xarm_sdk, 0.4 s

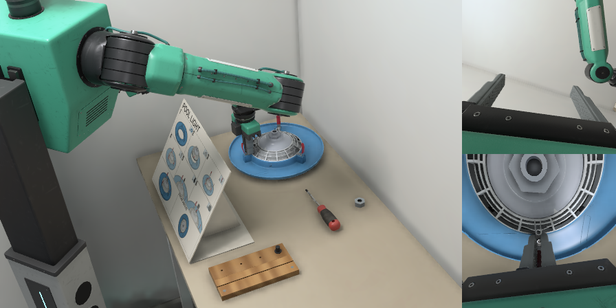R 557 -248 48, 0 -1 -100, -56 -83 1, 7. L 412 -59 407, 57 -78 27, 14 -23 -96, 110. Base. Camera -864 -1083 1202, 69 44 -58, 47 -88 -10
right.set_servo_cartesian([556.5, -248.2, 47.6, 179.5, -0.3, -33.9])
right.set_gripper_position(57)
left.set_servo_cartesian([412.4, -59.1, 406.7, -74.6, -1.1, -144.0])
left.set_gripper_position(850)
base.move(0.0, 0.0, 0.0)

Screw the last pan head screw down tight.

right.set_servo_cartesian([555.0, -249.8, 47.3, 179.7, -0.4, -68.1])
right.set_gripper_position(38)
left.set_servo_cartesian([412.3, -59.2, 406.8, -74.6, -1.1, -144.0])
